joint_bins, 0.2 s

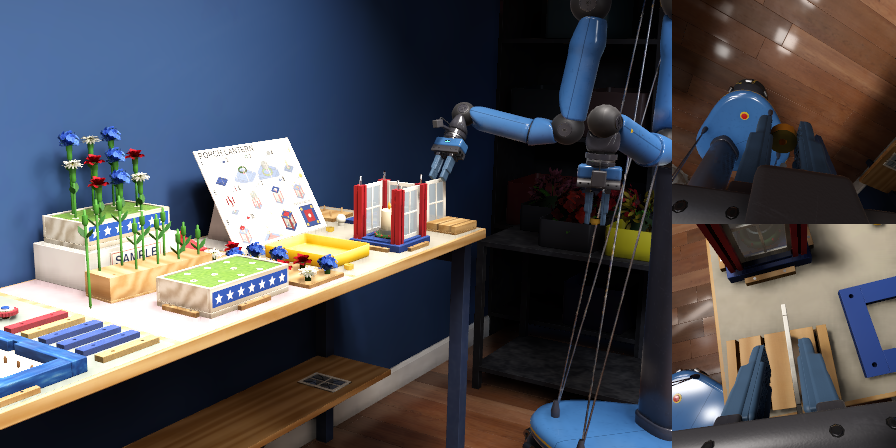R joints 40 1 100 36 -90 109, 472 -370 1000, 50 36 -79, 58 -82 0, 27. L joints 27 -2 114 0 -109 30, 387 371 1008, 5 2 -100, 83 -55 3, 23. Torso joints 845. Base. Camera 1514 2176 1425, -27 -94 -21, -96 27 0

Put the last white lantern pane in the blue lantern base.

128 128 122 128 133 124 74 128 128 128 128 128 128 1 128 128 128 128
